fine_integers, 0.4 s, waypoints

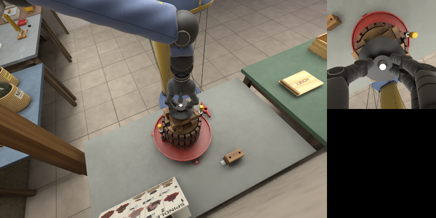R 646 -377 1052, -1 -2 -100, -62 -78 2, 33, tips 0 -28 176, 15 27 178, -15 28 178. Base. Camera 993 -583 1631, -54 18 -82, 47 87 -11
64564,-37662,105205,29460,-10330,-90,3275,0,-2806,17642,1517,2662,17767,-1517,2776,17762,0,0,0

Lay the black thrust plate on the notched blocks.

64526,-37676,104404,29459,-10336,-86,1792,0,-847,16907,1517,1179,17327,-1517,1171,17255,-1,0,2
